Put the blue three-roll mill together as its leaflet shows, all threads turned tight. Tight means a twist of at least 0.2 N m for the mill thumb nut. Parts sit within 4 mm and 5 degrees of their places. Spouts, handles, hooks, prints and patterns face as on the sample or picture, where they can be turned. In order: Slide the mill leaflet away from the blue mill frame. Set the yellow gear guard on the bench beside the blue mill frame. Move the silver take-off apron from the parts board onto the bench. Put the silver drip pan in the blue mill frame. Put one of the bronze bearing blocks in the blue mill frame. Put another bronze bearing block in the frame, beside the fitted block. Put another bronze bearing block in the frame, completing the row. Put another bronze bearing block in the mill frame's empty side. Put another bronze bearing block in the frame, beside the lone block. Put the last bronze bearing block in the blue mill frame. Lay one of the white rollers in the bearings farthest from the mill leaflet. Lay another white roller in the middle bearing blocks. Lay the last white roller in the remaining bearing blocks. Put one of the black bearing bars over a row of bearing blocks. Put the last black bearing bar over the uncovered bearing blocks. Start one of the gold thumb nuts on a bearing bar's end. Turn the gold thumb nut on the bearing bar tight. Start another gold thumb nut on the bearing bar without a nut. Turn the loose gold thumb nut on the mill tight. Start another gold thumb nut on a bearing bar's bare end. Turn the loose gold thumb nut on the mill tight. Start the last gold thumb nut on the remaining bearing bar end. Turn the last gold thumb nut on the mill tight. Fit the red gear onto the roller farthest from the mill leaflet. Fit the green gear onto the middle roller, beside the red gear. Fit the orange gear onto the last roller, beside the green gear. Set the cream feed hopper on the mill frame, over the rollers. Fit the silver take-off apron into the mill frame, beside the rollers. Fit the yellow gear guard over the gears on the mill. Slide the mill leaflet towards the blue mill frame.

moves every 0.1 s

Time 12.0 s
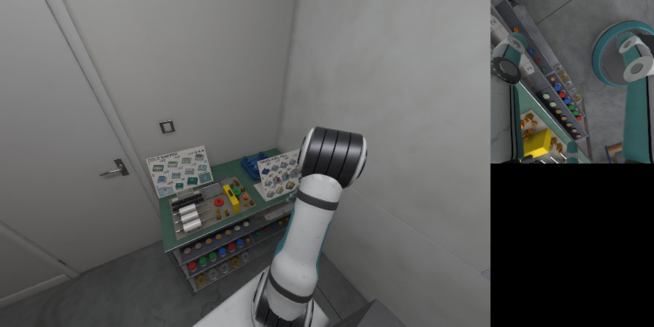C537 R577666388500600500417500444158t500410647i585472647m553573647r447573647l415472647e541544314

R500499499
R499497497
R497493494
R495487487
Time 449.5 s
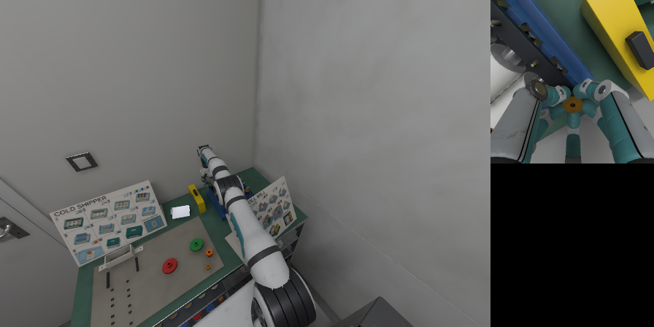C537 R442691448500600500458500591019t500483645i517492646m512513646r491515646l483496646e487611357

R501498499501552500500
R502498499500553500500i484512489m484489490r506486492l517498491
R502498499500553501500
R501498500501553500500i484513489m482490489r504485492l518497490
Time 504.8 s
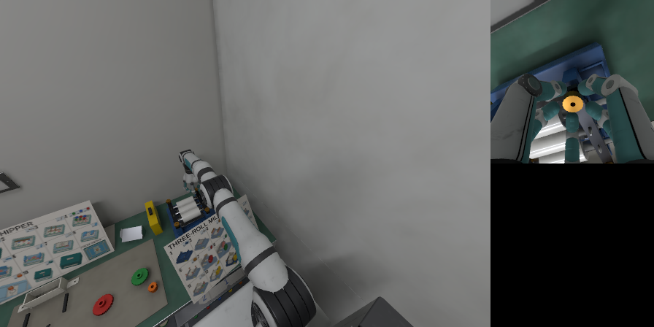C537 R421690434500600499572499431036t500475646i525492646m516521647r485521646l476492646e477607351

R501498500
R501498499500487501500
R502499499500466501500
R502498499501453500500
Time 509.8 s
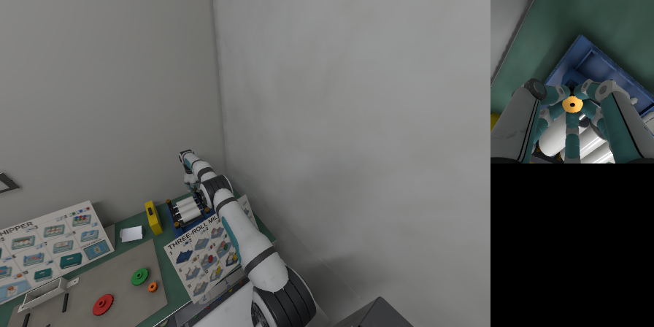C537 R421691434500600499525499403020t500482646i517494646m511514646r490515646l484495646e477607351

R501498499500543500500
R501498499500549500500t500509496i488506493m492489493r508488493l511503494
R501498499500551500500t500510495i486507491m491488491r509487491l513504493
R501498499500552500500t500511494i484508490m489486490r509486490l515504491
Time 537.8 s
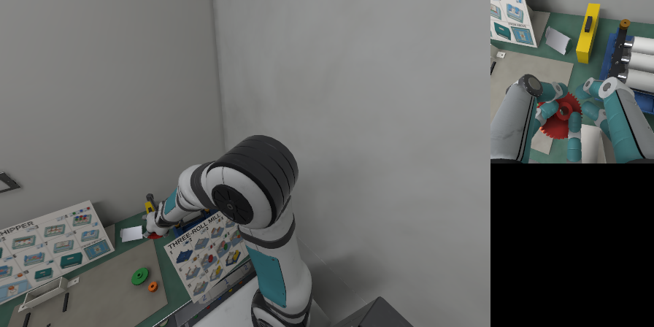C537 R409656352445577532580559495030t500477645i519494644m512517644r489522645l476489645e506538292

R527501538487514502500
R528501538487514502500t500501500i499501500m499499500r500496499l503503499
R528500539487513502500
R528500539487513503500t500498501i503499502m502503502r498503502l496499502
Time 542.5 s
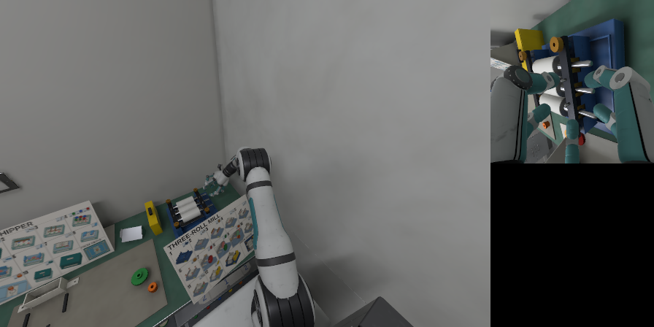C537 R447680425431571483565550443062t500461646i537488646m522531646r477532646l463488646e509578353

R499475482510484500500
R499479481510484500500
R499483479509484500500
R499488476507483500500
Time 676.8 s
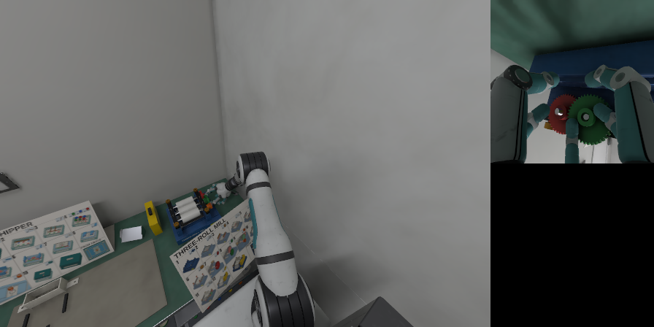C537 R448702428428569505452455424061t500460647i537488646m523531647r478530646l462488647e508584356

hold
Rr497509502
hold
Rm503507501r496510502
R499499497
R502498499
R507492502
R510483505
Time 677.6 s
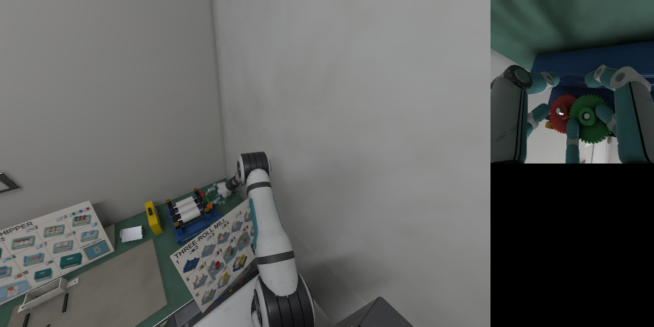C537 R450701428428569504452455424069t500460647i537488646m524536647r475536648l462488647e509584356

R511471506m500499500r498503500
R509463504m499496499r502495499
R505459502m498495499r503493499
R502462500
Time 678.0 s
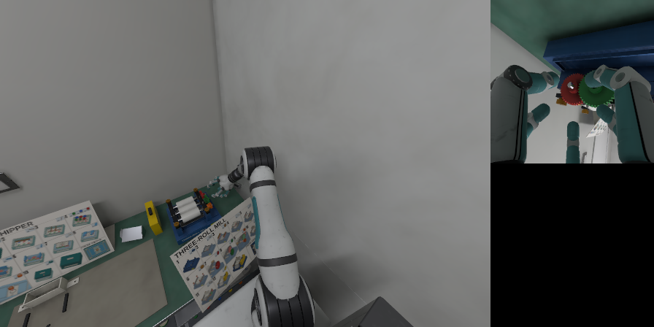C537 R453686431428569505452455424067t500460647i537488646m524534647r475536647l462488647e512576352

R500472499r501496499
R500482500
R500491500
R501497499
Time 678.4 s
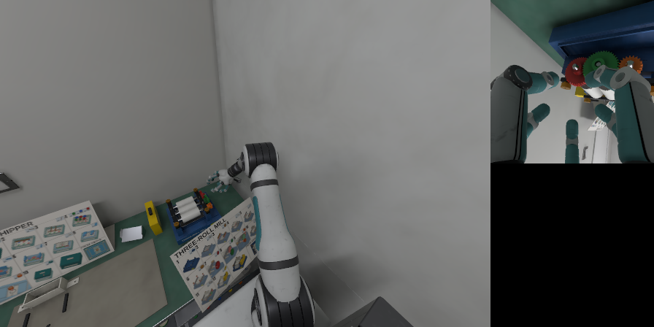C537 R453678431428569505452455424064t500460647i537488646m523533647r476532647l462488647e513571349

hold
hold
B500501500
B500506500
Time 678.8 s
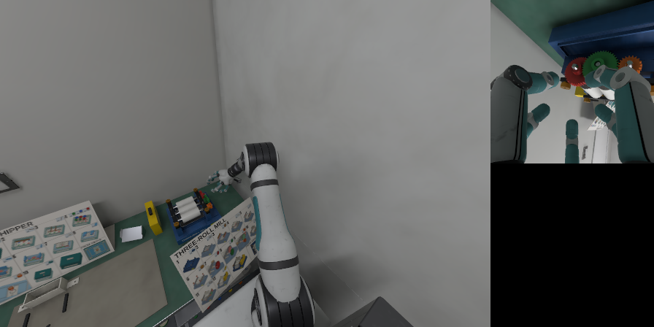C537 R453678431428569505452455424064t500460647i537488646m523533647r476532646l462488647e512571349

R500499499 B500515500
B500526500
B500536501
B500544501
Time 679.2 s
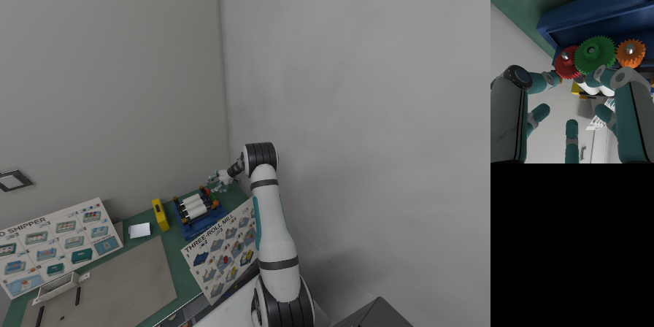C537 R453678431428569505452455424064t500460647i537488646m523533647r476532646l462488647e514571350

B500551500
B501557500
B501562501
B500565501
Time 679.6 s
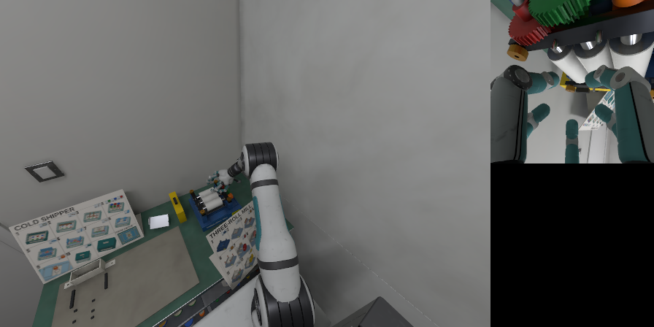C537 R453678431428569505452455424064t500460647i537488646m523533647r476532646l462488647e515571351

B500565501
B500564501
B500562500
B500558500
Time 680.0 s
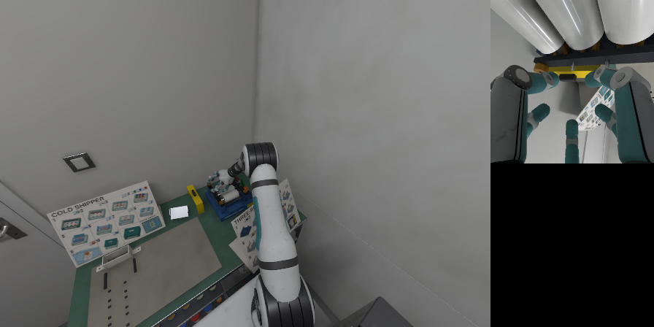C537 R454678431428569505452455424064t500460647i537488646m523533647r476532646l462488647e516571351

B500552501
B500544501
B500536500
B500526500
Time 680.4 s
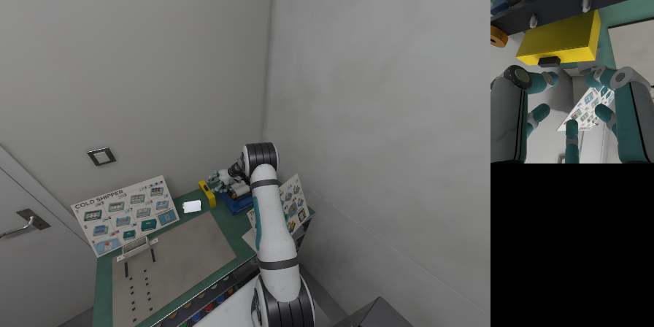C537 R454678431428569505452456424064t500460647i537488646m523533647r476532646l462488647e515571351

B500516500
B500507500
hold
hold
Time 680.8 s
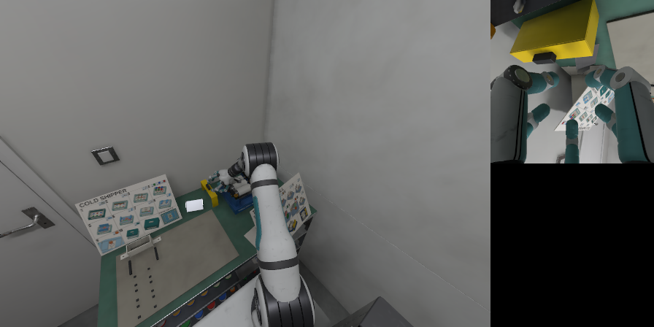C537 R454678431428569505452455424064t500460647i537488646m523533647r476532646l462488647e513571349

hold
hold
R499495495500502500500
R497491491500505501500
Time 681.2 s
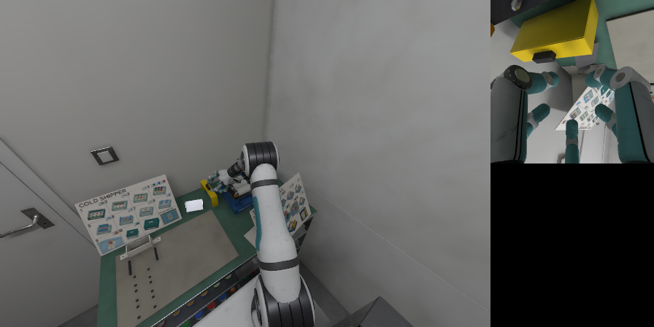C537 R453677430428569506451455426064t500460647i537488646m523533647r476532646l462488647e513570348

R494484483501509502500
R492477476501513503500
R490470470501516503500
R488468467501517503500
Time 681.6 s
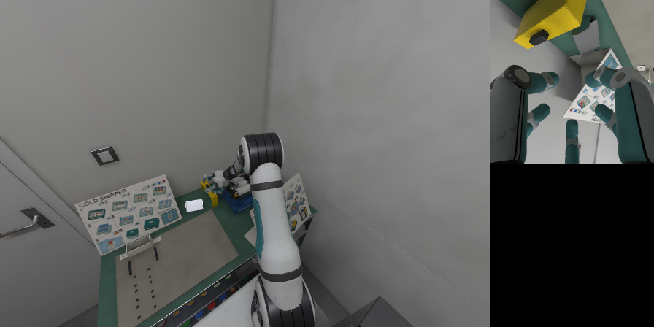C537 R449666420428566523438454437064t500460647i537488646m523533647r476532646l462488647e512557336

R487466464501517503500
R486465464501517502500
R485466463501516501500
R482469463501514501500
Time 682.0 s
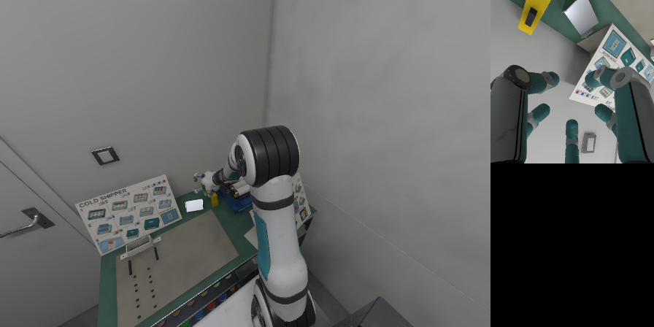C537 R443651404435563542425453454064t500460647i537488646m523533647r476532646l462488647e512542313

R477476464499513501500
R471484465496511500500
R464492466494509500500
R462496468494508500500
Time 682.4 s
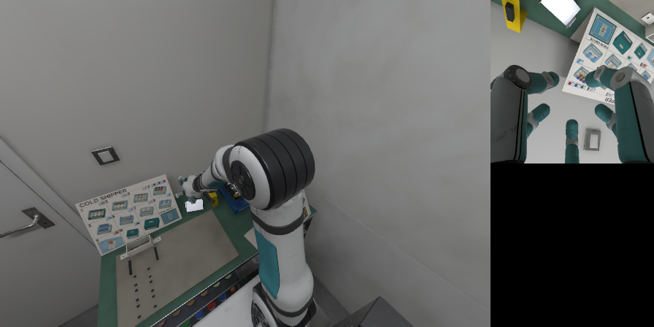C537 R429646389442566548418451470064t500460647i537488646m523533647r476532646l462488647e512538298

R470499475495506500500
R480499483497504500500
R484499487497503500500
R484500487497503500500
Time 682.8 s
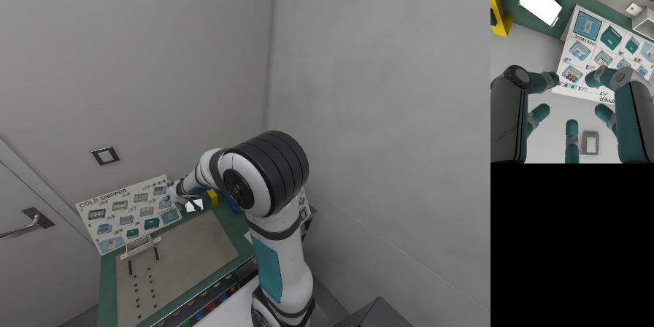C537 R419645381446569549416450479064t500460647i537488646m523533647r476532646l462488647e509538295

R483500485497503500500
R481499483497504500500
R478499481498506500500
R476500480498507501500
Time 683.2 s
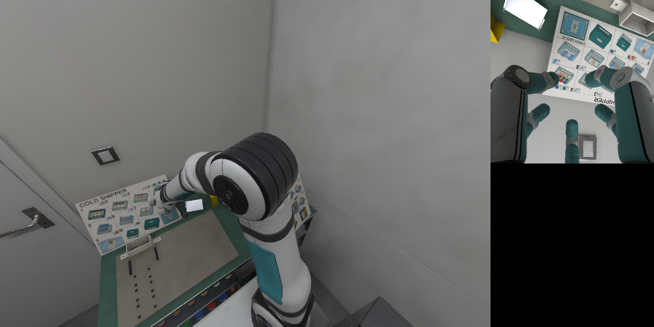C537 R409646373451571550414450487064t500460647i537488646m523533647r476532646l462488647e506538294

R470501476497508501500
R465503473496510500500
R466510477495512499500
R470519483494513498500
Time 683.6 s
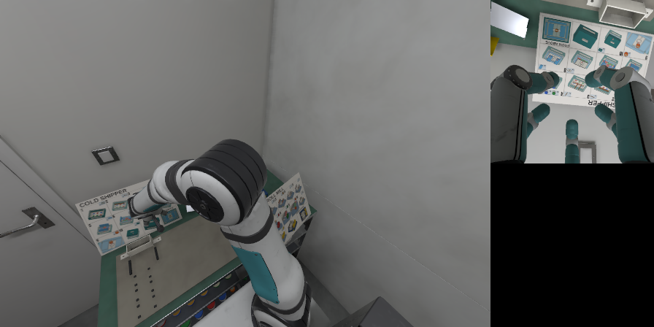C537 R395650363460575552413450505064t500460647i537488646m523533647r476532646l462488647e496541294

R474527489492514497500
R477532494492515496500
R480534498491515495500
R481533498491515495500
